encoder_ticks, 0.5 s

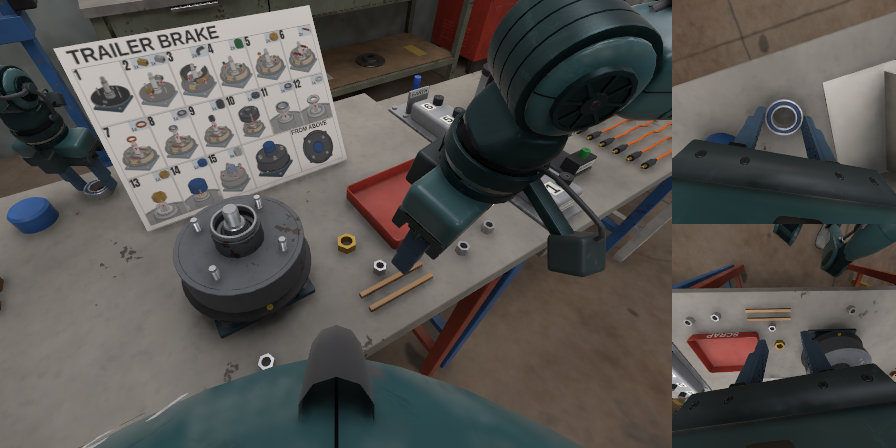R joints 102 42 -84 134 97 -86 -129, 321 -90 176, 16 15 -98, -68 73 0, 46. L joints 94 47 -119 48 -69 65 -4, 595 476 24, 16 -1 -99, 0 -100 1, 51. Torso joints 366. Base. Camera 108 0 452, 66 0 -75, 0 -100 0
3211,2521,1093,3578,3148,1071,578,46,3121,2583,697,2589,1266,2782,2008,51,366,0,0,2048

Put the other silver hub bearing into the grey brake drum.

3211,2522,1094,3578,3148,1071,579,46,3271,2722,658,2896,1163,2812,2180,46,366,0,0,2048
